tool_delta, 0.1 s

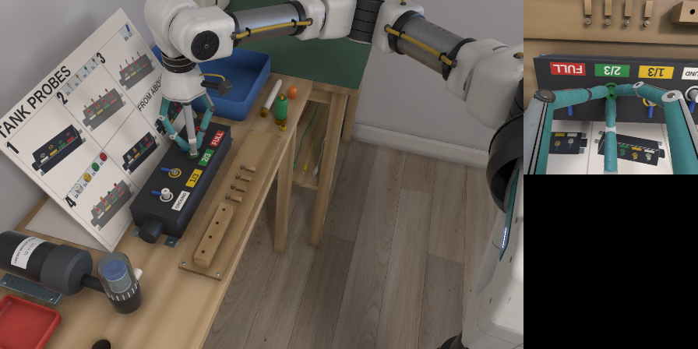R -137 662 687, 0 100 0, -72 0 -69, 9, tips 0 -10 199, 10 6 199, -9 5 199. Base. Camera 741, 1 73 68, 100 -1 0

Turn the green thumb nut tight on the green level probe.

R501500499500500580491t500512495i482490492m516492493 B500500500
